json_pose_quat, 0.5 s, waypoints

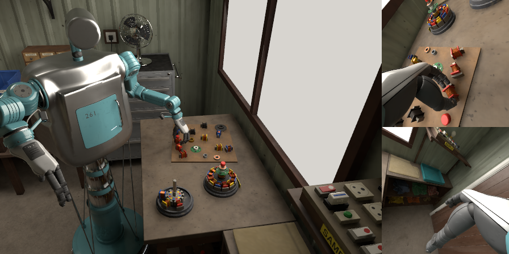R 451 -375 437, 0 0 -100, 100 0 0, 96, tips 15 -12 123, 21 106 124, 4 106 125. L 200 428 44, -26 -4 -97, -96 -14 26, 39, tips 15 -20 125, 24 -74 126, 7 -74 126. Base. Camera 1038 -567 960, -51 67 -54, 79 62 2
{"right": {"position": [0.451, -0.375, 0.437], "rotation": [0.000, 0.707, 0.707, 0.001], "gripper": 0.096, "thumb": [0.015, -0.012, 0.123], "index": [0.021, 0.106, 0.124], "middle": [0.004, 0.106, 0.125]}, "left": {"position": [0.200, 0.428, 0.044], "rotation": [0.099, 0.749, -0.649, -0.086], "gripper": 0.039, "thumb": [0.015, -0.020, 0.125], "index": [0.024, -0.074, 0.126], "middle": [0.007, -0.074, 0.126]}, "base": [0.000, 0.000, 0.000]}

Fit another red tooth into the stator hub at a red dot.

{"right": {"position": [0.451, -0.374, 0.437], "rotation": [0.000, 0.707, 0.707, 0.000]}, "left": {"position": [0.200, 0.427, 0.043], "rotation": [0.097, 0.744, -0.656, -0.086], "gripper": 0.016, "thumb": [0.015, -0.028, 0.124], "index": [0.024, -0.066, 0.125], "middle": [0.007, -0.064, 0.126]}}
